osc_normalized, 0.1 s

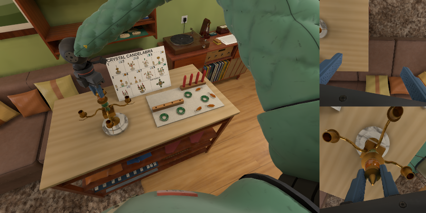R 612 166 282, 0 0 -100, -59 -81 0, 27. L 538 598 556, 0 0 -100, 0 100 0, 110. Base. Head -9 50. Camera 136 -63 707, 63 -8 -77, -16 -99 -3

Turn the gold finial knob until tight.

[0.000, 0.000, 0.000, 0.000, 0.000, 0.000, 1.00, 0.000, 0.000, 0.000, 0.000, 0.000, 0.000, -1.00, 0.000, 0.000, 0.000, 0.000, 0.000]
